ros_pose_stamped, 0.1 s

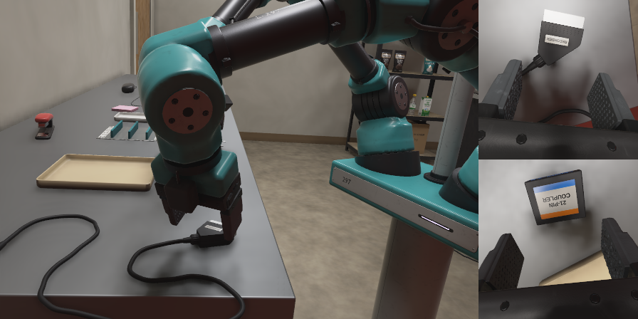R 665 -106 925, -13 16 -98, 76 65 0, 84. L 749 167 918, -30 -25 -92, -63 78 0, 71. Camera 953 607 1151, -47 -83 -29, -88 47 7
right_pose: {position: {x: 0.6649, y: -0.1057, z: 0.9254}, orientation: {x: -0.416, y: -0.903, z: -0.044, w: 0.095}}
right_gripper: {position: 0.0840}
left_pose: {position: {x: 0.7491, y: 0.1672, z: 0.9179}, orientation: {x: 0.325, y: -0.924, z: 0.068, w: 0.189}}
left_gripper: {position: 0.0710}

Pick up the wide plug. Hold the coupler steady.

right_pose: {position: {x: 0.6642, y: -0.1040, z: 0.9233}, orientation: {x: -0.415, y: -0.902, z: -0.046, w: 0.104}}
left_pose: {position: {x: 0.7461, y: 0.1647, z: 0.9169}, orientation: {x: 0.325, y: -0.922, z: 0.069, w: 0.197}}
